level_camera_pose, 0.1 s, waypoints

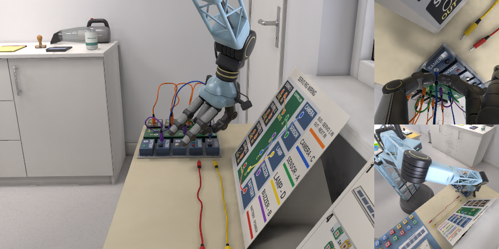R 62 405 1089, -21 96 20, -77 -4 -63, 4, tips 0 -15 158, 30 126 155, 0 12 161, -30 122 159. Base. Camera 463, -1 33 94, 100 2 0
R516601522479596520423496437004t500500500i500500500m500500500r500500500 B500500500

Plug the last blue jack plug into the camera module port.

R515603522479596520423496437000t500517489m500472479r500500501
